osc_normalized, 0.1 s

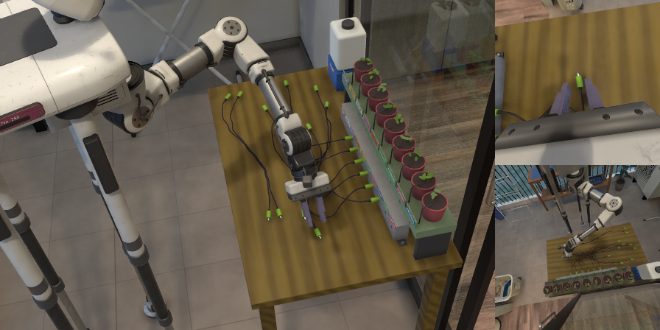R 577 -366 45, -10 -56 -82, -99 17 1, 28. Base. Camera 37 -1233 1335, 27 64 -72, 88 -47 -10

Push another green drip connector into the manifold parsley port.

[-0.006, -0.009, -0.042, -0.012, -0.007, -0.014, 0.49, 0.000, 0.000, 0.000]
